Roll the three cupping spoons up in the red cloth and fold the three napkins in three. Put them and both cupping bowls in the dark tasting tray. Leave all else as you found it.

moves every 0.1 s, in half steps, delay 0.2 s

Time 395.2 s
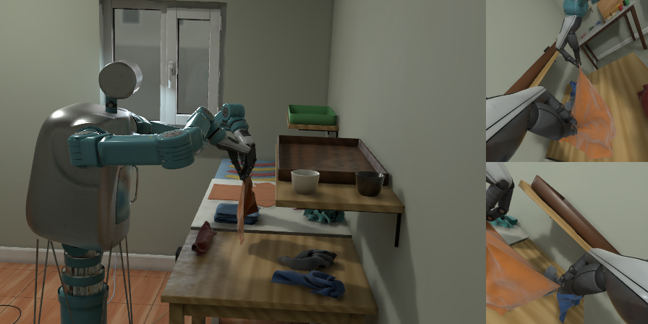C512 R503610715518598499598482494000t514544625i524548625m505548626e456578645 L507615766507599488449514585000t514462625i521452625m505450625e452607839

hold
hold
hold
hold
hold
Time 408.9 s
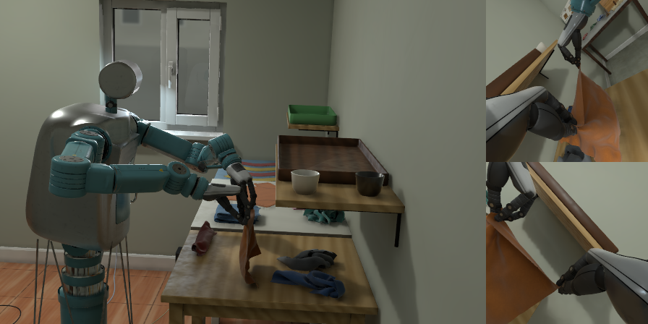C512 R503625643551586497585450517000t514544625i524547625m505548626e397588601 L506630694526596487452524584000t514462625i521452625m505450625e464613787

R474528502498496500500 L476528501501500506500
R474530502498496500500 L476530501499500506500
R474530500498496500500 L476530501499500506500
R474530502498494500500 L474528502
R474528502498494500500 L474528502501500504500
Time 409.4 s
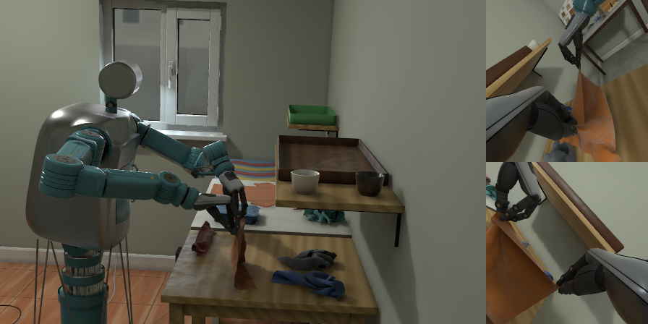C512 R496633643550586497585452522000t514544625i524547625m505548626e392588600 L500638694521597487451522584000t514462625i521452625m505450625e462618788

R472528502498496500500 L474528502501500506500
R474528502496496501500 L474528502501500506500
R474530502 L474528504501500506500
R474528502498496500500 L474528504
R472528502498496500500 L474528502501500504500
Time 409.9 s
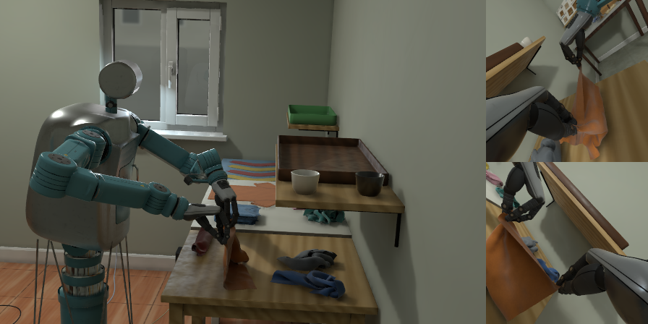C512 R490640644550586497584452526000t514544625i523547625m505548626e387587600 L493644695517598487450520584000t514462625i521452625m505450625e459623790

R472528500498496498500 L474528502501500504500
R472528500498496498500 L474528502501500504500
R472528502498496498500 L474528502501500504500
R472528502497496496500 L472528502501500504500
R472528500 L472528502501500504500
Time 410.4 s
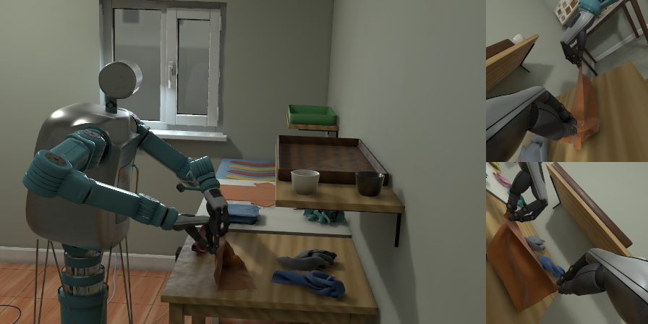C512 R482648644551586497582452531000t514545625i523547625m505548626e384587600 L486652695513598488449517584000t514462625i521452625m505450625e456629791

R470528500497498496500 L472528502501500504500
R470526502497498496500 L472528502501500504500
R470526502497496496500 L472526502501500504500
R470526502 L472524502
R470526500498498498500e490506499 L470522502500500502500
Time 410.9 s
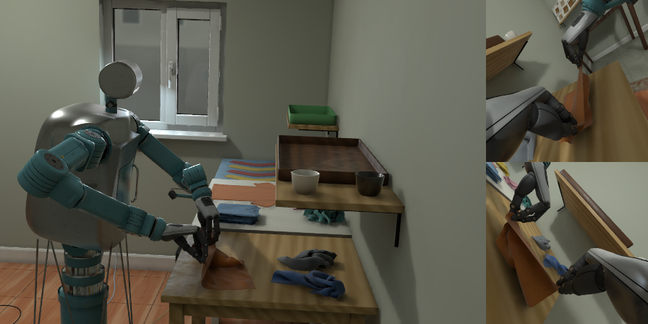C512 R474655645554584496580450534000t514545625i523547625m505548626e381587601 L478660696510599488448515584000t514462625i521452625m505450625e452633792

R470526500499498496500 L470522502500500502500e491512507
R470524500499498496500 L470520502500500502500
R470524502499498496500 L472518502
R470522502499500496500 L470520502
R472522500499500496500 L472516502
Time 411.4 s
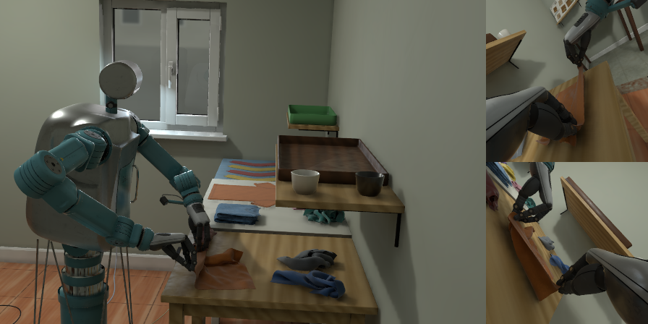C512 R467661645557582497577448536000t514545625i524547625m505548626e379588601 L470665696508599488448514584000t514462625i521452625m505450625e449637794

R474520500499500496500 L472514502
R476518501 L476512501
R480514501500500498500 L480510501
R482512500500500498500 L482508502
R482512500500500498500 L482508502
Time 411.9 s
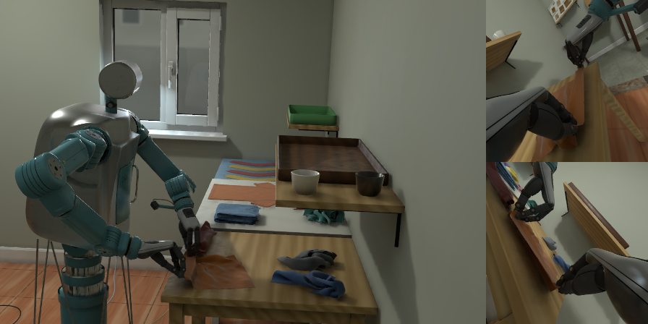C512 R459667646560580497575445536000t514545625i524547625m505548626e380589601 L463670696507599488448514584000t514462625i521452625m505450625e446641794

R484510500500500498500 L484506502
R488508500 L488506502
R490506501 L492504501
L496502501
R498502500
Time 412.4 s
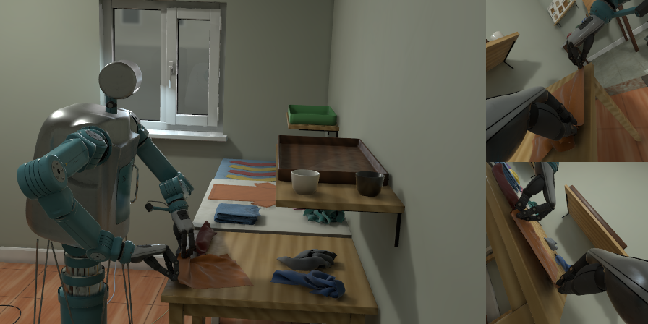C512 R455669646561579497574444536000t514545625i524547625m505548626e381589601 L459672697507599488448514584000t514462625i521452625m505450625e443643795

hold
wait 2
R498504498500500498500 L500500500
R495506497
R494508497
R492510499
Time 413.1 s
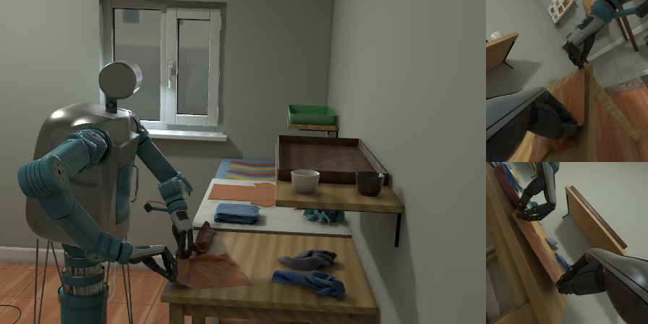C512 R454670646561579497574444536000t514545625i524547625m505548626e381590601 L458672697507599488448514584000t514462625i521452625m505450625e443643795

hold
R498502498
hold
hold
hold
hold
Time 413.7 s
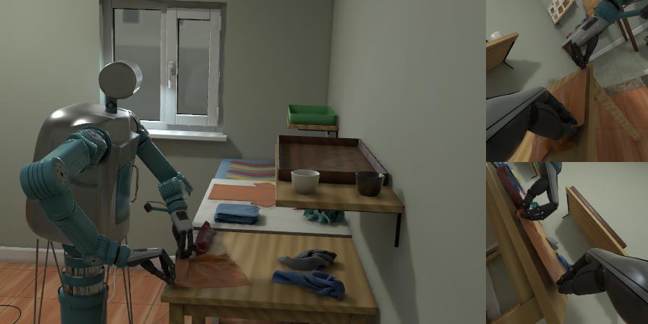C512 R453672646562579497574443536000t514545625i524547625m505548626e382590601 L458672697507599488448514584000t514462625i521452625m505450625e443643795

Rt503517493i496490495m500494496
Rt502503498i498500499m499505500
Rt502488500i499513501m499512500
Rt503482500i500518501m500514500
Rt503480499i499518499m500513499
Rt501489499i499510499m500508499
Rt500497500i499503500
hold
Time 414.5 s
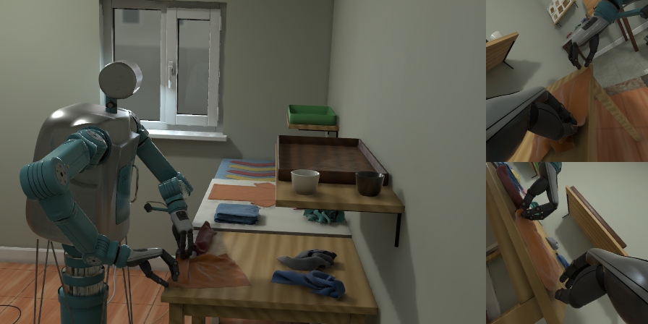C512 R453672646562579496574443536014t515533625i522562626m504561626e382590601 L458672697507599488448514584000t514462625i521452625m505450625e443643795

hold
Ri500499500
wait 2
R496490501
R492478499
R494472499501498504500
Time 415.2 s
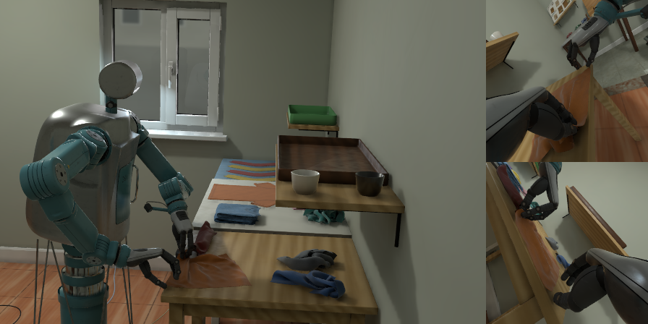C512 R453672646562579497574444536025t516527624i521567625m504567625e382590601 L458672697507599488448514584000t514462625i521452625m505450625e443643795

R498474500499492508500
R506474503500486514500e469470506
R513476508500482518500
R520478513499478520500
R525480517499478520500
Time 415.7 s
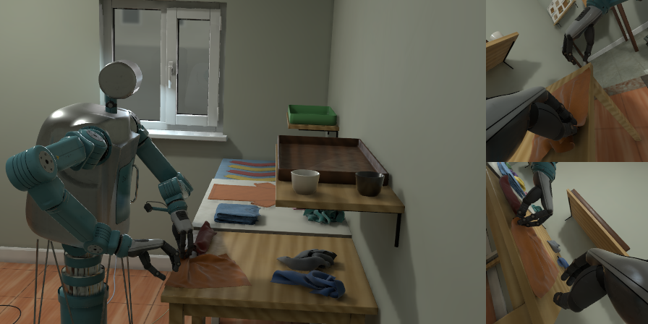C512 R453665646556583500575449542025t515527624i521567625m504567625e374584602 L458672697507599488448514584000t514462625i521452625m505450625e443643795

R529482518499478520500
R529484522499480520500
R527488520499482518500
R521492517500486514500
R518494514499488510500
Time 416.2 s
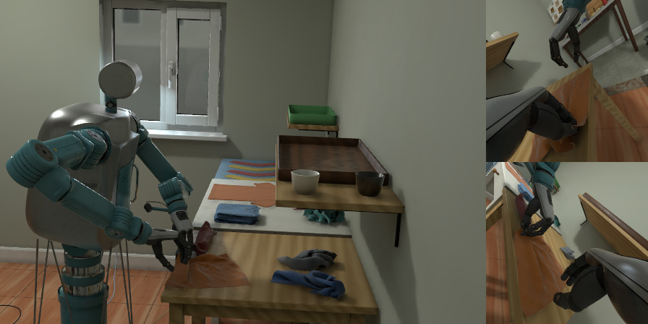C512 R459661651538592508574464557025t515527624i521567625m504567625e375581602 L458672697507599488448514584000t514462625i521452625m505450625e443643795

R516496516499490510500
R518496516499490508500
R516498516499490508500
R516498514499490506500
R516498516499490506500
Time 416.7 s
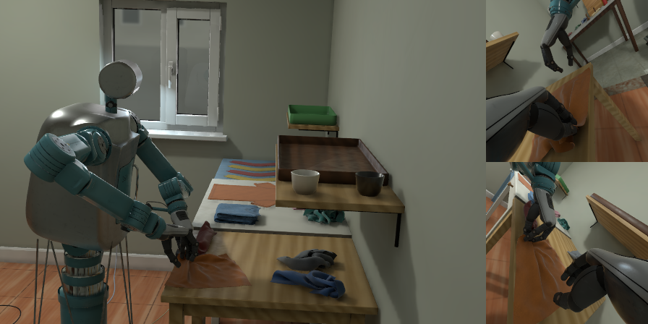C512 R463660655528595511571472565025t515527624i521567625m504567625e386577601 L458672697507599488448514584000t514462625i521452625m505450625e443643795

R521498519497488506500
R524500525497484506500
R526502531495482507500
R532504538495480509500
R535504546495480509500
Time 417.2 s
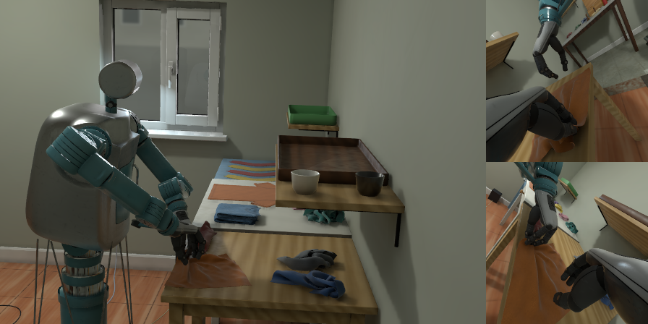C512 R467660659521597511566477572025t515527624i521567625m504567625e398572602 L458672697507599488448514584000t514462625i521452625m505450625e443643795

R537504549495478509500
R537504549493478509500
R535508550493478509500
R533508550495478509500
R531508548495480509500
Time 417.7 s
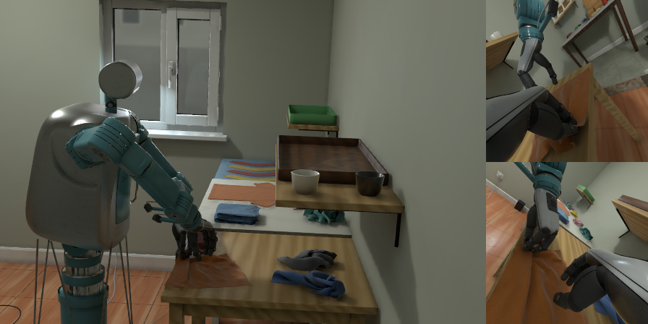C512 R476661672510599508551488585025t515527624i521567625m504567625e421567610 L458672697507599488448514584000t514462625i521452625m505450625e443643795

R529510547495480509500
R526512543495482507500
R521514537494486503500
R517518534494488501500
R514520530496490501500
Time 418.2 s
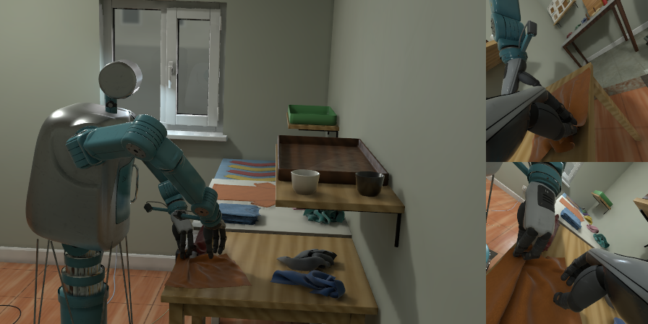C512 R483664683502600505536495593025t515527624i521567625m504567625e439567623 L458672697507599488448514584000t514462625i521452625m505450625e443643795

R513520524496492501500
R511516521498494500500
R506514517498496500500
R504510512498496500500
R503504506
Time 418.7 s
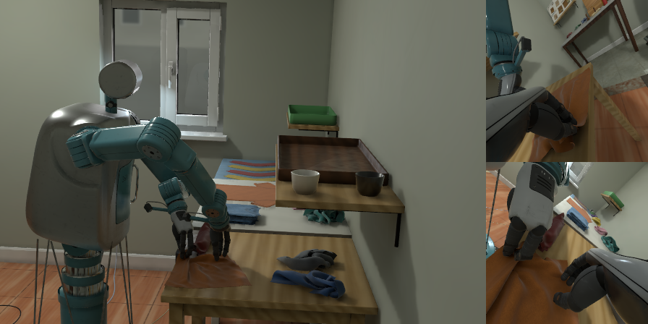C512 R487669691500600501528499596025t515527624i521567625m504567625e447569632 L458672697507599488448514584000t514462625i521452625m505450625e443643795

hold
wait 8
R500502500
R500510500
R500522500
R500530500498500500500
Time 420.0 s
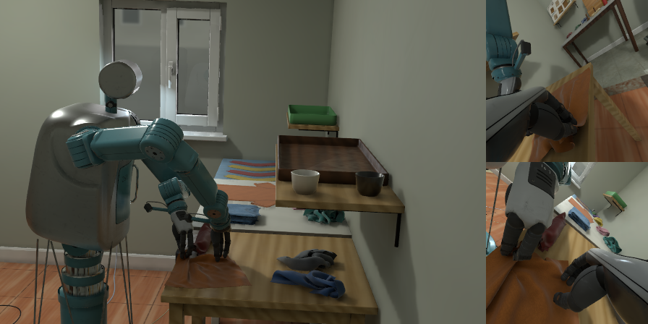C512 R487670692500600500526500596025t515527624i521567625m504567625e449570634 L458672697507599488448514584000t514462625i521452625m505450625e443643795

R500530500
R500524500
R500514500
hold
R500510498t499501500
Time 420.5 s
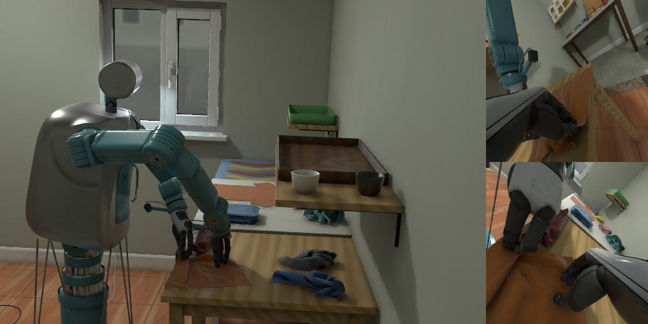C512 R487675692500600499527500596025t516526624i521566625m504567625e450574634 L458672697507599488448514584000t514462625i521452625m505450625e443643795

R497508496
R498506498
R500506498t499501500i501501501
Ri501501501
Rt499501500
Ri500502500
hold
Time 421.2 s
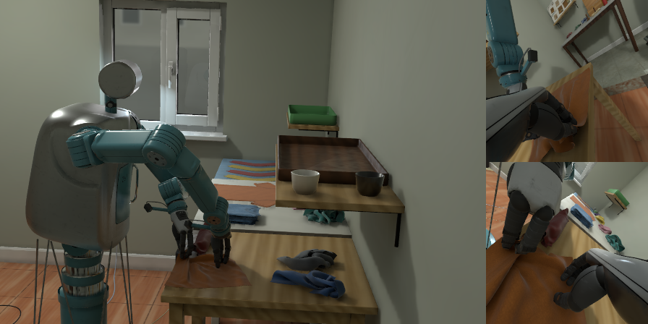C512 R488675692500600499527500596024t515527624i522566625m504567625e450574635 L458672697507599488448514584000t514462625i521452625m505450625e443643795

Rt500499500
R498506498
Ri500502500 Lt503478492i498511495m500507497
Lt503482494i499509497m500506498
Rt501499500i500502501 Lt503484495i499507497m500505498
Lt503486496i499507498
Lt502487496i499506498m500505498
Lt503488496m500504498
Li499505498
Lt502488497i499505498m501504498
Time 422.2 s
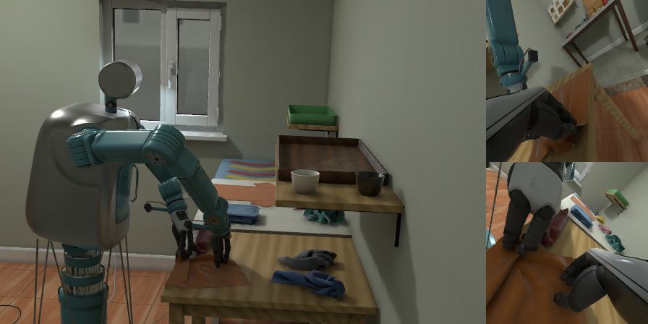C512 R488675692500600500527500596025t515527624i521567625m504567625e450574634 L458672697507599488448514584000t513462625i521451625m504450626e443643795

Lt502489497
R504506497
R509506495 Li499505498
R513508494i499502500
R515508494
R515506494t499500500i499502501
R517506492i500502501
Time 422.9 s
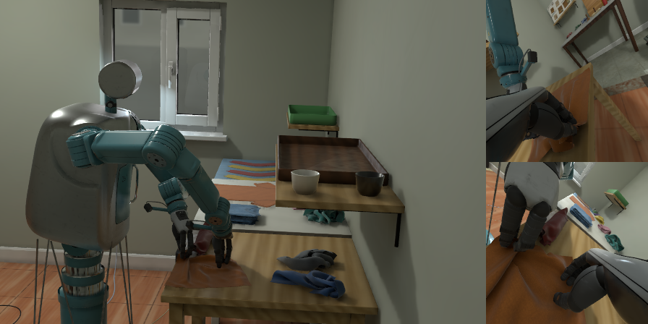C512 R489675691500600500526500596025t516527624i521567625m504567625e450575634 L458672697507599488448514584000t513462625i521450625m504450626e443643795

R515506492t499501500i501500500
R515506494t500506499i500497499m500498500
R511506494i500496499
R506506497
Rt500501500i500499500
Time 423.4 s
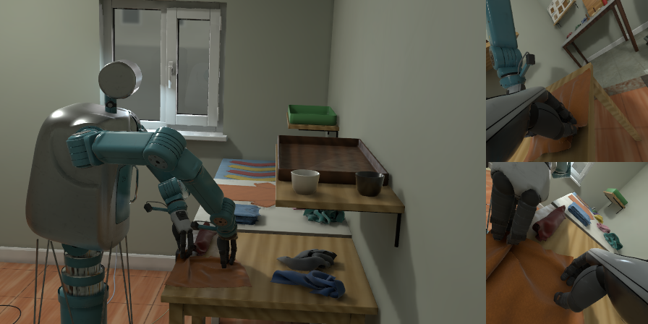C512 R493675690500600500526500596023t515528624i521566625m504566625e451576635 L458672697507599488448514584000t513462625i521450625m504450626e443643795

Rt500499500 Lt502490497
Ri500501500
Rt500498501
hold
R505506495t500498501i500501501
R509506495
R513508494
R515506492
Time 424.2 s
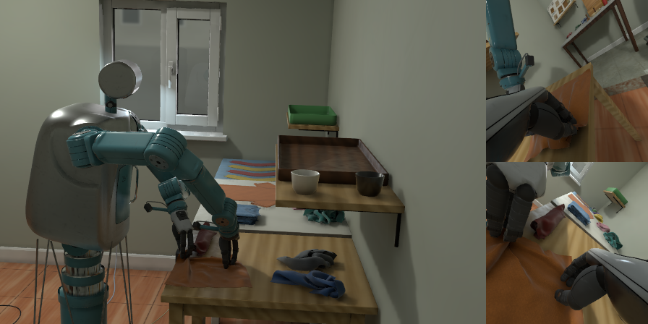C512 R494675690500600499526501596017t516532624i521564625m504564625e451576635 L458672697508599488448514584000t513462625i521450625m504449626e443643795

R513506492
Rm500499500
hold
R502506498
hold
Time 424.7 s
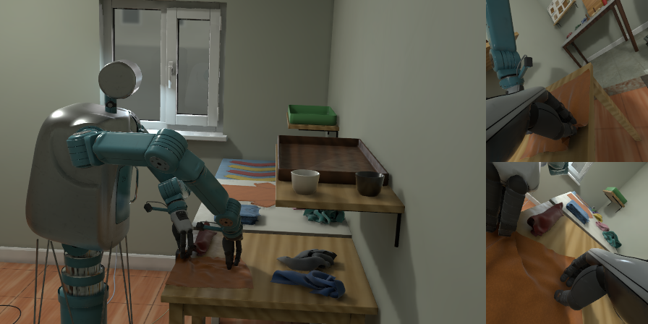C512 R496675689500600499526501596018t517531624i521563625m504564625e452577636 L458672697507599488448514584000t513461625i521450625m504450626e443643795

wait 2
Re497508494 L500500500t503487496i499508497m500505497
L494500501t504480493i499512495m500508496
L490502501t504476491i498515494m501509496
L488502504
L488502504m501508496
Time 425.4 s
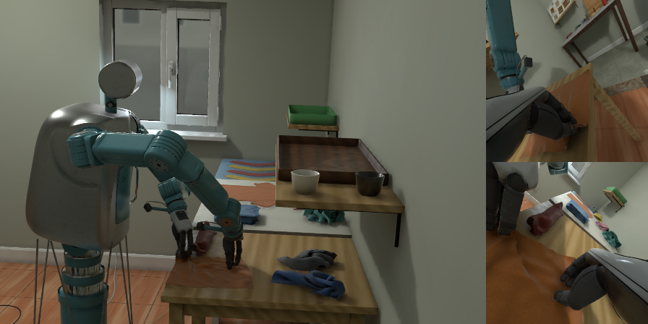C512 R497675689500600499527501596018t517531624i521563625m504564625e451578635 L458672697507599488448514584000t513461625i521451625m504450626e443643795

L488502504i495512494
L488502504i494511495
L488502504t504477491i496513494
L490502503
L490500501m502509495
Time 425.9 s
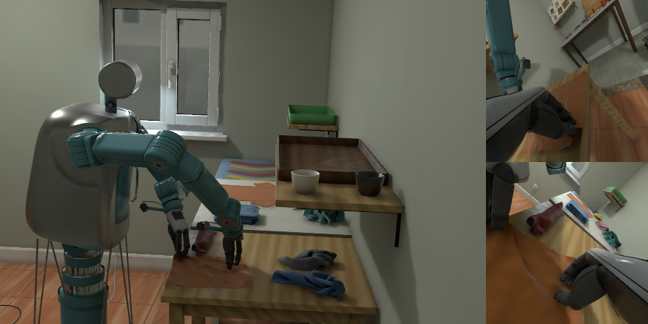C512 R497675689500600499527501596018t516531624i521563625m504564625e451578635 L454672698507599488448514584000t512460625i518450625m503450626e441645796

L490500501t504477491i494511495
L488500502
L490502503
hold
L498500500
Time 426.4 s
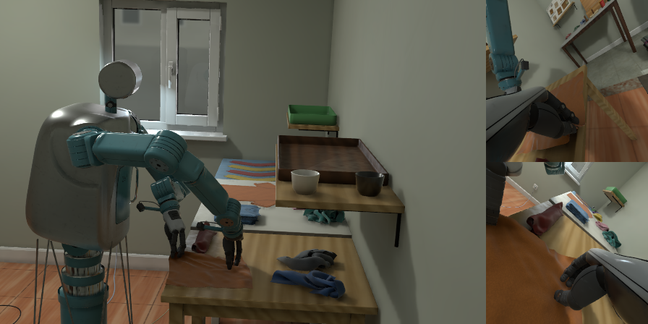C512 R497675689500600499527501596018t516531624i521563625m504564625e451578635 L452672699508599488448514584000t514459625i526453625m504449627e440646796

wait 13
R500500500
R500496500
R500492500
R498486500t499500500 L500500500
R498484500t499497500i500502500m500503500
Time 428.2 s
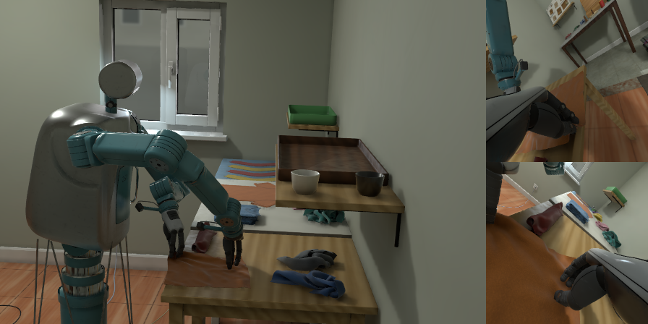C512 R497675689500600499527501596019t516530624i521564625m504563625e451578635 L451672699507599488448514584000t514459625i526453625m504449627e440646796

R498490500
R498496500i500502500
hold
hold
hold
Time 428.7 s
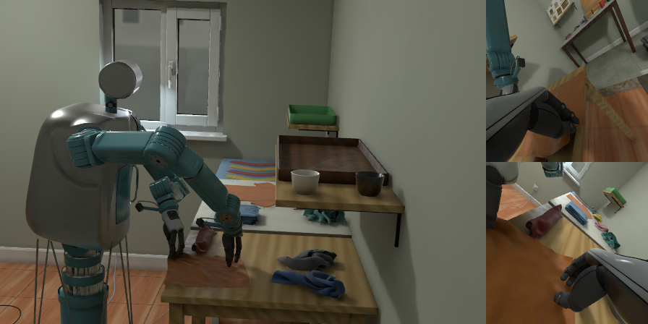C512 R496672689500600499527501596023t515527624i521566625m504566625e451575635 L451672699507599488448514584000t514459625i526453625m504449627e440646796

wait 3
R495490495500502500500t500495500i500504500m500505500
R492476489t500492500i500508500m500508500
R490468485500504500500
R488466486500504502500
R486466486502504502500
R486466484502504500500
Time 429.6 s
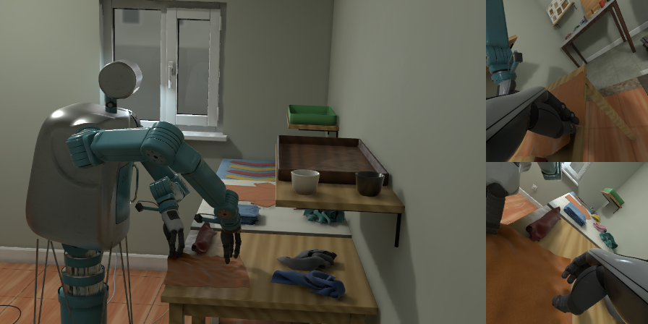C512 R495668687500600499528501596038t515521624i521573625m504573625e449571633 L451672699507599488448514584000t514459625i526453625m504449627e440646796

R488472486500504500500
R492478489
R495488495500502502500
hold
hold
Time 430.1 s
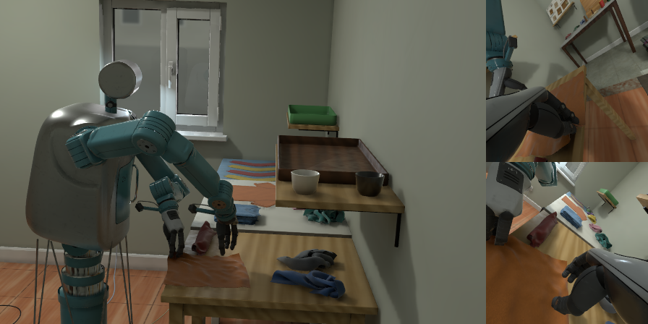C512 R492661684500600500531500595040t515519624i521575625m504574625e444564630 L451672699507599488448514584000t514459625i526453625m504449627e440646796

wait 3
R502498498500500498500
R505492493503502495500
R510486486507504489500
R513480478510508484500e469500468
R516472470511510478500e463500463
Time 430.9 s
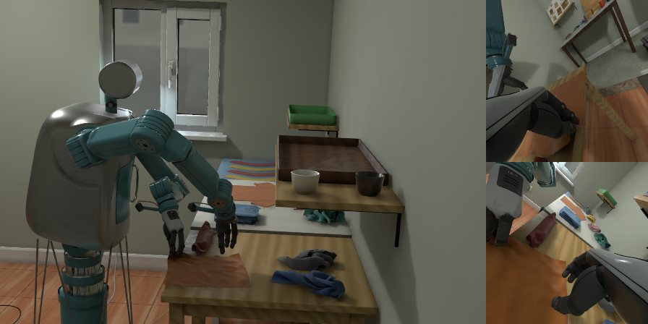C512 R492659683501600501532499595040t515519624i521575625m504574625e443564628 L451672699507599488448514584000t514459625i526453625m504449627e440646796

R521466459513514474500e451504454
R521462449512518470500e440510448
R518462441510522468500e430518443
R515462433509526464500e419526443
R508464426507530465500e409532444
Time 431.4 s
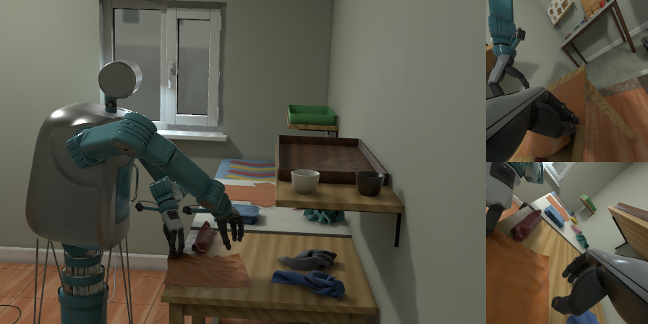C512 R497651674522597510541482590040t515519624i521575625m504574625e431565618 L451672699507599488448514584000t514459625i526453625m504449627e440646796

R499472421502530469500
R492478424498530474500
R480488430499532480500
R470502431496536488500e406572475
R460522429495542505500
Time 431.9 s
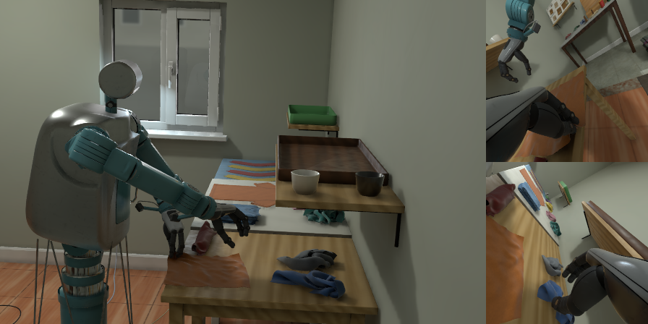C512 R500642655550586504555465576040t515519624i521575625m504574625e408574604 L451672699507599488448514584000t514459625i526453625m504449627e440646796

R443544437495540523500e416588493
R428554463498530533500e428588506
R414560490502518540500e435584513
R412554520506502542500e450580519
R415544542511490539500e459576524
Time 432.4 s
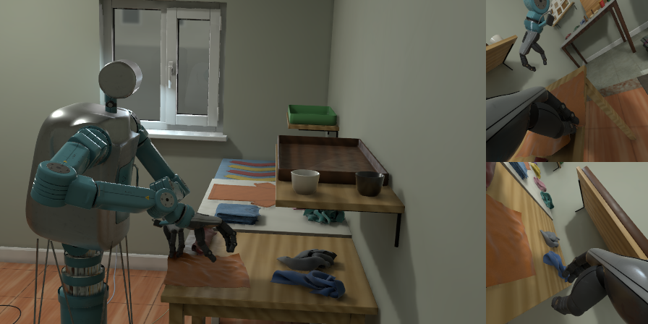C512 R487650638541590485579473555040t515519624i521575625m504574625e385595601 L451672699507599488448514584000t514459625i526453625m504449627e440646796

R421532555513482533500e469568526
R429520558514476526500e477558525
R441512555513474520500e485548522
R454506545512478514500e491538519
R468500535507484509500e496526515
